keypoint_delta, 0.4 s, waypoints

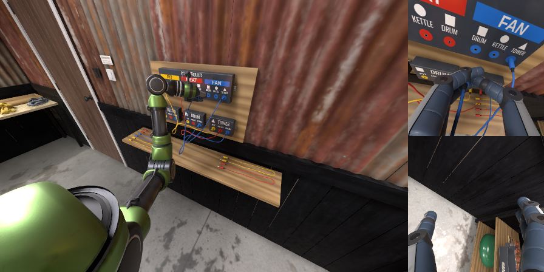R 379 777 110, 61 47 64, 66 -74 -9, 126, tips 0 -75 146, 12 74 147, -12 74 147. L -11 226 666, 48 48 73, 88 -21 -43, 0, tips 0 -1 140, 12 4 142, -12 -4 144. Base. Head 27 34. Camera 1515, 0 57 82, 100 0 0

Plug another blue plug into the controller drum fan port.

R500500500500500500500500500t500500500i500500500m500500500 L468512440485504509484503505t500487492i500510495m500514493
